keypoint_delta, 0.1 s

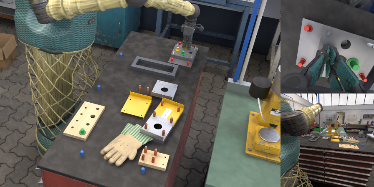R 364 1151 1939, 0 100 -1, -32 -1 -95, 5. Base. Camera 1214, 4 62 78, 100 -7 0

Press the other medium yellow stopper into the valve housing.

R500496500499501496502501504 B500500500
